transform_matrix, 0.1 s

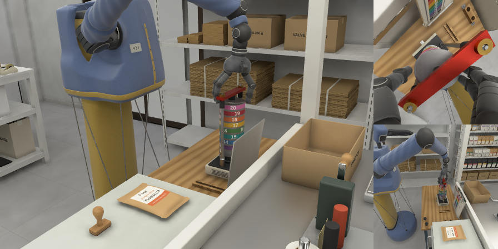R 719 -118 1084, -9 -10 -99, -70 -70 13, 111, tips 0 -67 177, 15 66 178, -15 66 178. Base. Camera 1409 -1475 1556, -53 77 -36, 83 55 -4
matrix: 0.705 -0.704 -0.092 0.719 -0.710 -0.698 -0.096 -0.118 0.003 0.133 -0.991 1.084; gripper: 0.111; thumb: 0.000 -0.067 0.177; index: 0.015 0.066 0.178; middle: -0.015 0.066 0.178
base: 0.000 0.000 0.000

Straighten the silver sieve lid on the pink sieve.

matrix: 0.673 -0.734 -0.092 0.718 -0.740 -0.666 -0.098 -0.118 0.011 0.134 -0.991 1.085; thumb: 0.000 -0.068 0.177; index: 0.015 0.067 0.178
